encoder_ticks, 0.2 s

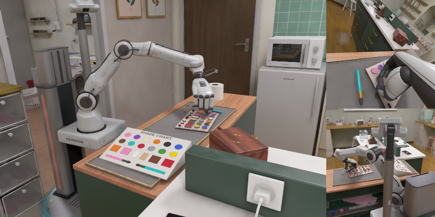R joints -30 34 75 -64 86 74, 698 223 23, 1 0 -100, 57 -82 0, 0, tips 24 56 155, 27 74 156, 9 62 105, -14 57 94, -30 55 85. Torso joints 330. Base. Camera 1099 -1121 535, -42 85 -33, 90 43 -4
1702,2429,2907,1320,3022,2892,0,24,56,155,27,74,156,9,62,105,-14,57,94,-30,55,85,330,0,0,2048

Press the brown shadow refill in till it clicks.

1701,2438,2914,1323,3011,2904,0,25,60,153,27,70,154,9,62,103,-14,57,91,-30,55,82,329,0,0,2048
